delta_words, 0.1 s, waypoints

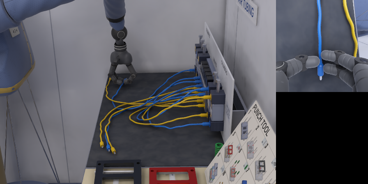R -99 802 1951, 2 100 4, -94 1 35, 4, tips 0 -16 159, 15 7 161, -15 14 160. Base. Camera 821, -1 40 92, 100 3 0

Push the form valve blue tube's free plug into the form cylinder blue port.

R left 1 up 11 away 1 tipaway 0 close 3t500501499i500498499m500500500 B500500500
